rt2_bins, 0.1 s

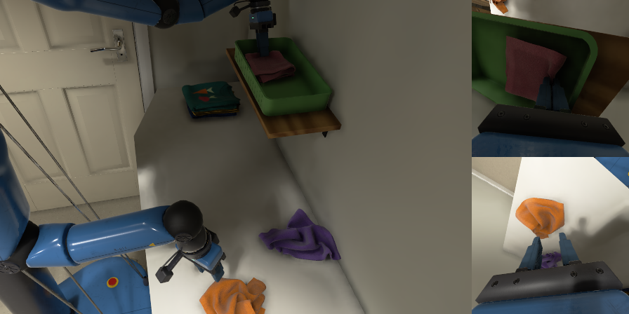R 410 -261 982, 26 0 -97, -62 77 -17, 36. L 711 329 1205, 7 -41 -91, 1 91 -41, 7. Base. Camera 304 -658 1759, 24 68 -70, 96 -27 7

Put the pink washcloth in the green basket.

0 128 128 128 128 128 128 158 128 128 128 128 128 128 240 128 128 128
